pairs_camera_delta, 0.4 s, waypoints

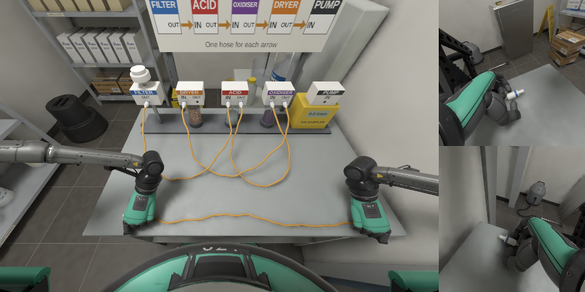R 475 250 486, 42 56 72, -3 80 -60, 13, tips 18 27 106, 17 66 107, 6 43 74, -10 40 66, -21 39 60. L -279 232 500, -40 54 74, 3 -80 60, 13, tips 18 -27 106, 18 -66 107, 6 -43 74, -10 -40 66, -21 -39 60. Base. Head 0 49. Camera 535, 0 -60 -80

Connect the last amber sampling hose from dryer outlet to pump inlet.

R: position x=+2 y=+2 z=+1 rotation rx=-0.1 ry=+0.0 rz=+0.1 grip=-8 thumb thumb_x=-1 thumb_y=+5 thumb_z=+1 index index_x=+0 index_y=-7 index_z=+0 middle middle_x=+0 middle_y=+0 middle_z=+0 ring ring_x=+0 ring_y=+0 ring_z=+0 little little_x=-1 little_y=+0 little_z=+0 | L: position x=+1 y=+1 z=+2 rotation rx=-0.2 ry=-0.1 rz=+0.0 grip=-7 thumb thumb_x=-1 thumb_y=-4 thumb_z=+1 index index_x=+0 index_y=+6 index_z=+1 middle middle_x=-1 middle_y=+0 middle_z=+1 ring ring_x=+0 ring_y=+1 ring_z=+0 little little_x=+1 little_y=+0 little_z=+0 | base forward=+0 left=+0 turn_left=+0.0
